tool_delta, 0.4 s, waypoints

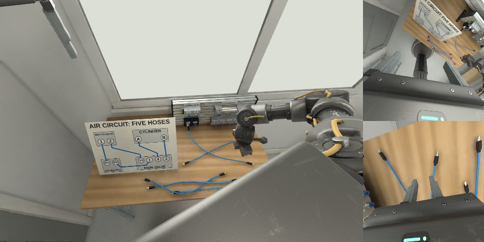R 329 727 380, 28 96 8, 9 6 -99, 30. L -255 129 243, 0 100 0, 89 0 46, 110. Base. Head -27 51. Camera 807, 0 78 63, 100 0 0

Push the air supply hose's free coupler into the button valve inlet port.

R539539516483501532500 L500500500 B500500500 E500499
